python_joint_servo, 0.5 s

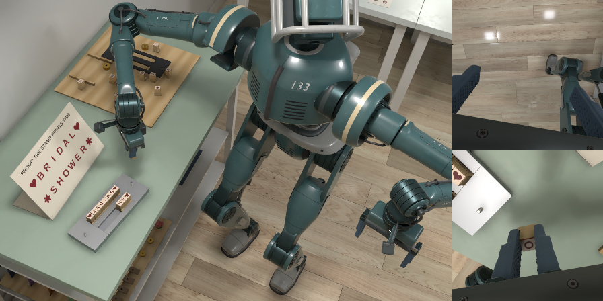R joints 68 71 -83 119 -105 85 73, 372 -321 98, 0 -7 -100, -40 -91 7, 17. L joints -40 84 67 120 100 -115 27, 296 433 302, 0 0 -100, 0 -100 0, 110. Torso joints 379. Base. Camera 1044 499 1456, -50 -35 -79, -63 78 5
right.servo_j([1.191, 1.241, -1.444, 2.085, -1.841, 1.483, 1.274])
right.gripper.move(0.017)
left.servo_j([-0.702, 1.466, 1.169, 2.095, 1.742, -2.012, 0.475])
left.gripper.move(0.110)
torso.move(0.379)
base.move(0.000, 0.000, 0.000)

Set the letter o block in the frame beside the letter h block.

right.servo_j([1.301, 0.774, -1.473, 1.587, -1.860, 1.564, 0.757])
right.gripper.move(0.000)
left.servo_j([-0.701, 1.467, 1.170, 2.094, 1.743, -2.013, 0.475])
